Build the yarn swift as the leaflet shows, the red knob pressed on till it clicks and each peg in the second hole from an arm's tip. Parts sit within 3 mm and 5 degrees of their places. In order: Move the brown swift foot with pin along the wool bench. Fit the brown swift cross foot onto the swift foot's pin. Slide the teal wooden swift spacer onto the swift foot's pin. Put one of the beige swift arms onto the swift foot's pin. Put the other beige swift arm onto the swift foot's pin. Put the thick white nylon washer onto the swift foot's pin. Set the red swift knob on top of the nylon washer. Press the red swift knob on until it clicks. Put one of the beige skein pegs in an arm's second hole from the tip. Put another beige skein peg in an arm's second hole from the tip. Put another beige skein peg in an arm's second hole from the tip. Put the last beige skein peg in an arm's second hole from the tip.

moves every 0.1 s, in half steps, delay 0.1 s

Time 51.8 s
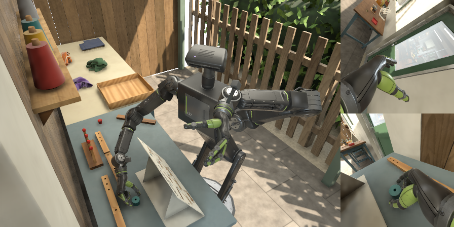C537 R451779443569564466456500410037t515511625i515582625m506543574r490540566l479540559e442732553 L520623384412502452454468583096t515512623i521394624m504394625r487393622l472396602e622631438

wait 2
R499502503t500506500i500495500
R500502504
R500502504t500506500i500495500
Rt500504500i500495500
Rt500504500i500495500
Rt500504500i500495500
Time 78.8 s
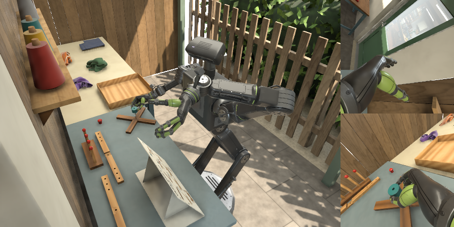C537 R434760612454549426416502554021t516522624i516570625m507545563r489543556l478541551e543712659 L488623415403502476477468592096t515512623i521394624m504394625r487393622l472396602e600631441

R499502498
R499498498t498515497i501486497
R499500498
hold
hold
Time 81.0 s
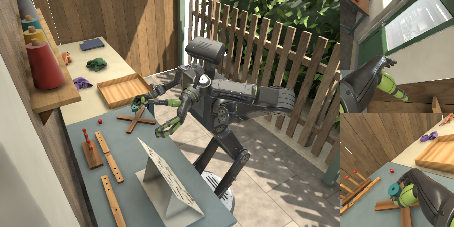C537 R434759612454548426416502554021t515522624i515570625m507545563r489543556l478541551e543711659 L487623415403502476477468592096t515512623i521394624m504394625r487393622l472396602e600631441

hold
R499504498
R499508498
R499508498
R499508498
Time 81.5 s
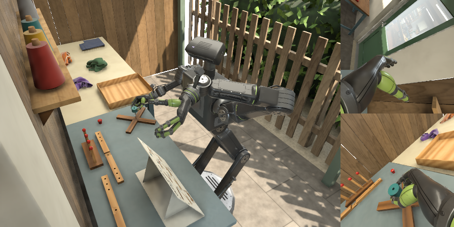C537 R434759612453544423416503554021t515522624i515570625m507545563r489543556l478541551e544714658 L487623415403502476477468592096t515512623i521394624m504394625r487393622l472396602e600631441

hold
R500504500
R500504500
R498506501
hold
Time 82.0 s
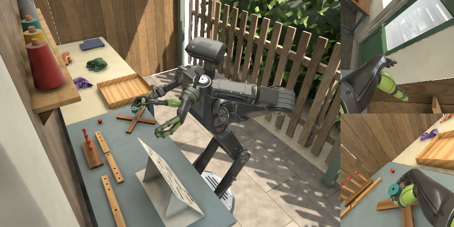C537 R434760612453544423416503554021t515522624i515570625m507545563r489543556l478541551e544715658 L487623415403502476477468592096t515512623i521394624m504394625r487393622l472396602e600631441

R497504500
R496506498
R499506498
R500510500
R500514500
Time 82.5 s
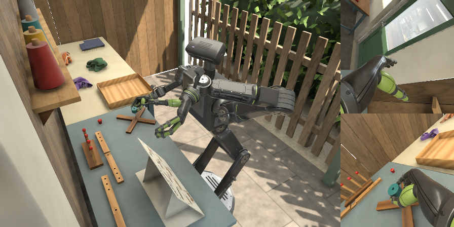C537 R434761611453544423416503553021t515521624i515570625m507545563r489543556l478541551e544715658 L488623415403502476477468592096t515512623i521394624m504394625r487393622l472396602e600631441

R500502500
hold
hold
hold
hold
hold
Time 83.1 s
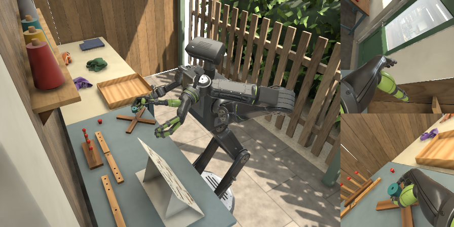C537 R434761612453544423416503554021t514522624i515570625m507545563r489543556l478541551e544715657 L487623415403502476477468592096t515512623i521394624m504394625r487393622l472396602e600631441

R499498498
R499496498
R499496498
R499496498
hold
hold
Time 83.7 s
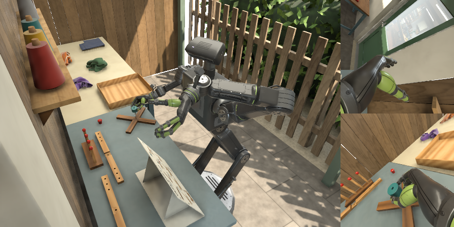C537 R434759612453544423416503554021t514522624i515570625m507545563r489543556l478541551e544714658 L487623415403502476477468592096t515512623i521394624m504394625r487393622l472396602e600631441

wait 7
R500502503496500501500
R500504503491500502500
R501506502
R500506500
R499506498
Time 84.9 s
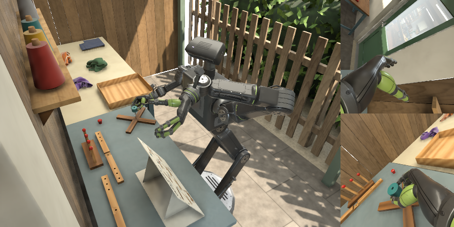C537 R434759612452540422416504553021t514522624i515570625m507545563r489543556l478541551e545715657 L487623415403502476477468592096t515512623i521394624m504394625r487393622l472396602e600631441

R497508497
R499508498
R499506498
R499506498
R500506500
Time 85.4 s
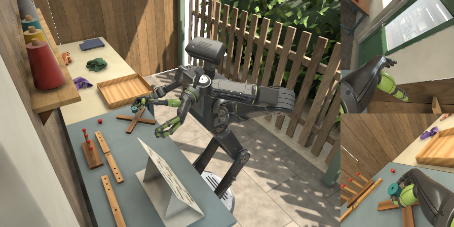C537 R434761612452540422416504553021t514522624i515570625m507545563r489543556l478541551e545716657 L487623415403502476477468592096t515512623i521394624m504394625r487393622l472396602e600631441

R501506502
hold
R497504500
R497506500
hold
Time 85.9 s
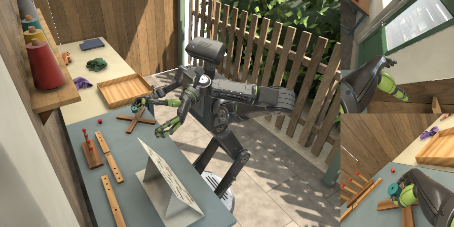C537 R434761612452540422416504553021t515522624i515570625m507545563r489543556l478541551e545716657 L487623415403502476477468592096t515512623i521394624m504394625r487393622l472396602e600631441

R499506498502500499500
R499510498
R498512501
R499502498
R499498498
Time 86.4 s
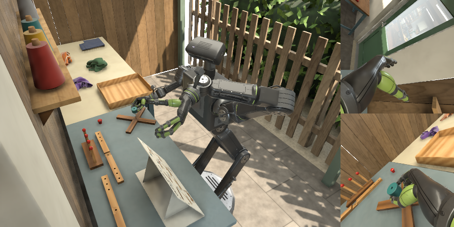C537 R434762612453541422415504553021t516522624i515570625m507545563r489543556l478541551e544717657 L488623415403502476477468592096t515512623i521394624m504394625r487393622l472396602e600631441

hold
hold
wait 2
R499498498
R499496498
R499496498
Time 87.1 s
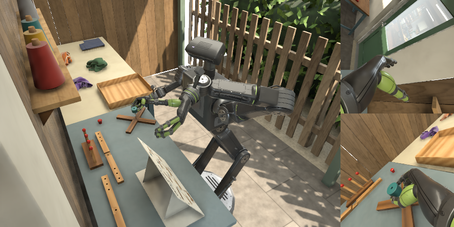C537 R434761612453541422416504553021t514522624i515570625m507545563r489543556l478541551e544716657 L487623415403502476477468592096t515512623i521394624m504394625r487393622l472396602e600631441

R499496498
hold
hold
hold
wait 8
R498502501497498503500
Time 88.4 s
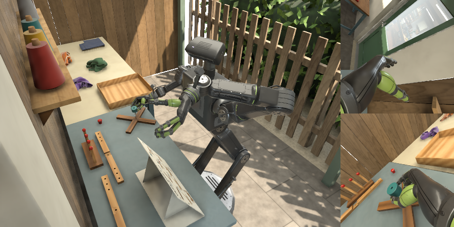C537 R434760612453541422416504553021t514522624i515570625m507545563r489543556l478541551e544715657 L487623415403502476477468592096t515512623i521394624m504394625r487393622l472396602e600631441

R497500503495498504500
R498500501494500505500e501498502
R501500502494502505500e501496502
R501500504494504505500e501496502
R500500503494502505500
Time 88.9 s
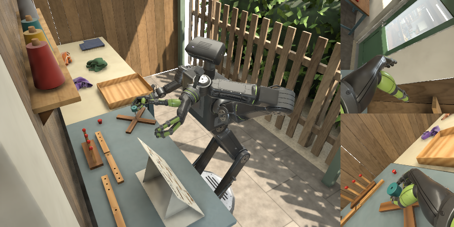C537 R434760612452536420415504553021t514522624i515570625m507545563r489543556l478541551e544716657 L487623415403502476477468592096t515512623i521394624m504394625r487393622l472396602e600631441

R500500500
hold
hold
hold
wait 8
Re503502497
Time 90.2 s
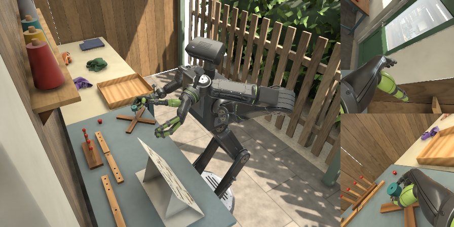C537 R434759612451533419415503553021t514522624i515570625m507545563r489543556l478541551e544715658 L487623415403502476477468592096t515512623i521394624m504394625r487393622l472396602e600631441

hold
hold
hold
R495494504500490500500
R492486512500480500500
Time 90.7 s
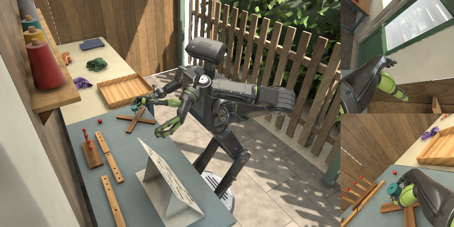C537 R434759612452533419415503552021t514522624i515570625m507545563r489543556l478541551e544715657 L487623415403502476477468592096t515512623i521394624m504394625r487393622l472396602e600631441

R490478516500472500500e424404550
R486474518497468500500e411400541
R486480518497464500500
R487488522497462500500t502515497i502485496
R485504529499462498500
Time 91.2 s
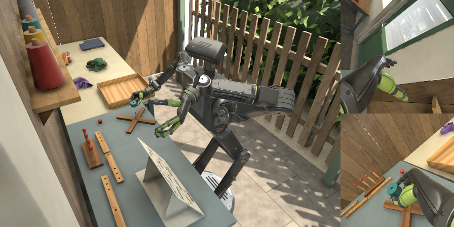C537 R432753618477532408403503526021t514522624i515570625m507545563r489543556l478541551e522691669 L487623416403502476477468592096t515512623i521394624m504394625r487393622l472396602e600631441

R484518536500464500500
R485524537498464501500
R486524536497466500500
R488518529499474498500e405500474
R492512518500482500500e418494473
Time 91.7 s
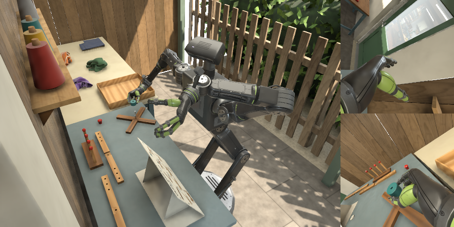C537 R429757629508531405400504493021t515522624i515570625m507545563r489543556l478541551e496687666 L487623416403502476477468592096t515512623i521394624m504394625r487393622l472396602e600631441

R497508505
R500504500498496501500
hold
hold
hold
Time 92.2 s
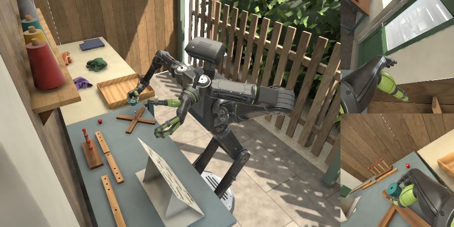C537 R429758631514531406401503486021t515522624i515570625m507545563r489543556l478541551e484686661 L487623415403502476477468592096t515512623i521394624m504394625r487393622l472396602e600631441

hold
hold
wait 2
R506502479
R511504458e516490510
R513506446499500498500e511488506
